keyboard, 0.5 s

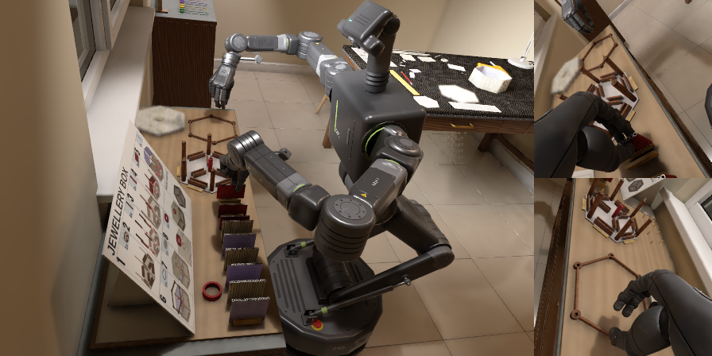R -66 690 1328, 0 100 0, -35 0 -94, 21, tips 15 29 124, 24 65 125, 6 65 125, -10 41 66, -21 39 60. L 17 689 850, -1 100 0, 20 0 -98, 2, tips 15 -38 125, 24 -55 126, 7 -55 125, -10 -40 62, -21 -39 56. Base. Camera 775, 9 61 79, 99 -14 0

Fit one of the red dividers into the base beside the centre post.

L> a54 r71 w61 q13 x2 ring 0 0 -3 little 0 -2 -2
